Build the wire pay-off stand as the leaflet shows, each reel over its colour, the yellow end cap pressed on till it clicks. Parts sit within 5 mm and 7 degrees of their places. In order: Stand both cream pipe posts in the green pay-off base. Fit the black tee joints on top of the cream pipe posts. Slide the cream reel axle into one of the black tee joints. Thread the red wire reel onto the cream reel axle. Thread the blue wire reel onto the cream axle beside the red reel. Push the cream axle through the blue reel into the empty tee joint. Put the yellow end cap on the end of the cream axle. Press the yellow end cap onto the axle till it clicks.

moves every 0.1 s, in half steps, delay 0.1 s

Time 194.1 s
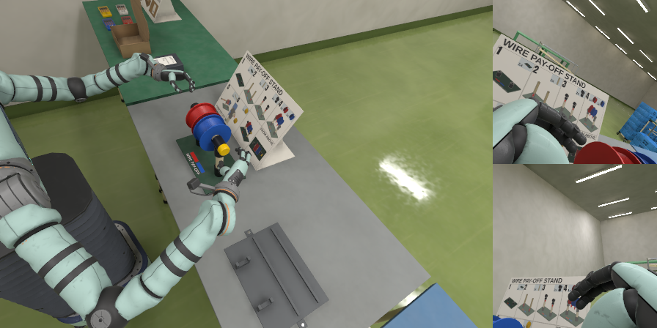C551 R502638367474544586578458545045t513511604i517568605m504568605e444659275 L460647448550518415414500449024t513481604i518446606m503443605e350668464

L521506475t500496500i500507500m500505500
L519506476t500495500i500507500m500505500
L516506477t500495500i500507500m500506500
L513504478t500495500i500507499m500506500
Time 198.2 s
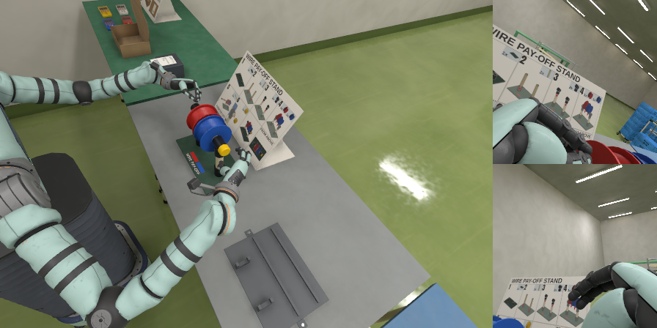C551 R502638367474544586578458545045t513511604i517568605m504568605e444659275 L467648445550518415414500449000t512466604i518458605m503460605e355667462

L446478545t500515501i501483502m499484501
L442476545t500523501i501475501m500475501
L439476546i499479500m500482500
L444476541i499488498m501487499
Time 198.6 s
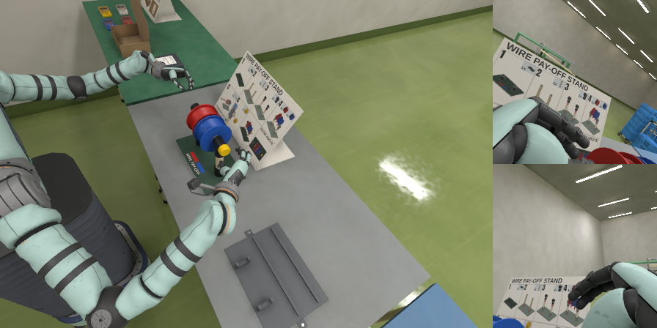C551 R502638367474544586578458545045t513511604i517568605m504568605e444659275 L456644455551518416414500449029t512481605i519440607m503441606e345667468

L454480535
L469486522t501502500
L480490513
L490494506
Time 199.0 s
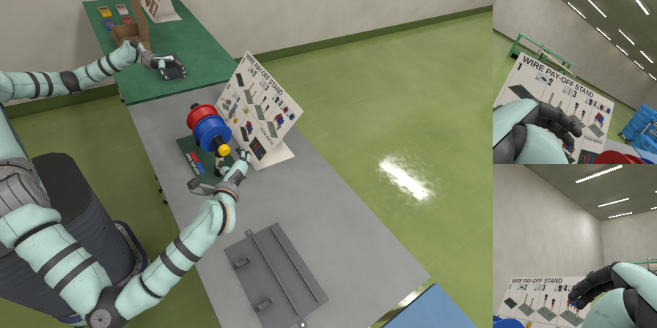C551 R502638367474544586578458545045t513511604i517568605m504568605e444659275 L447641462550518415414500449044t512489605i518432605m504432605e340666472

hold
hold
hold
hold
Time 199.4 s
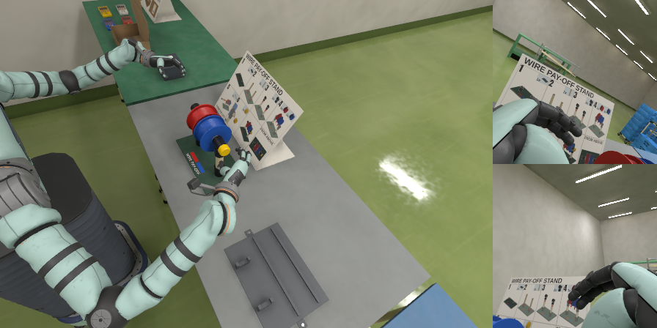C551 R502638367474544586578458545045t513511604i517568605m504568605e444659275 L447641463550518415414500449045t513489605i518432605m504432605e340666472

hold
hold
hold
hold
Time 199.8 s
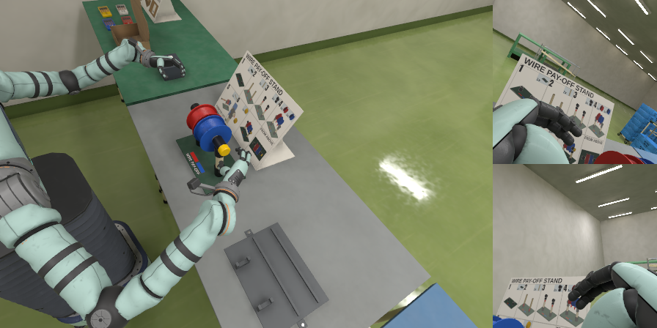C551 R502638367474544586578458545045t513511604i517568605m504568605e444659275 L447641463550518415414500449045t513489605i518432605m504432605e340666472

L496496500
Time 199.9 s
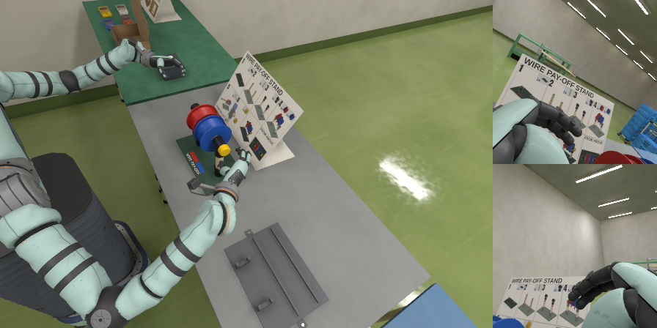C551 R502638367474544586578458545045t513511604i517568605m504568605e444659275 L447641463550518415414500449045t513489605i518432605m504432605e340666472

hold
hold
hold
hold
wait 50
done
